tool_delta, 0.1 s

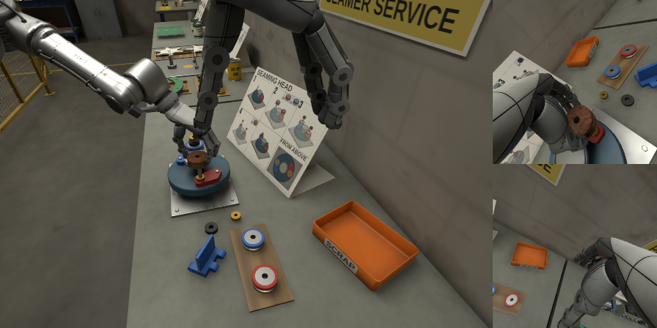R 14 124 255, 0 100 0, 100 0 8, 104, tips 9 -10 133, 25 112 135, 7 113 135, -11 113 131. L -144 434 620, 0 100 0, -99 0 16, 49, tips 13 -17 134, 26 -82 136, 6 -82 135, -11 -45 63. Camera 1457, -1 60 80, 100 2 0

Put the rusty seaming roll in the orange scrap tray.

R500499500500500500500 L509468480500500500485t503464490i498519496m500518495r500500498
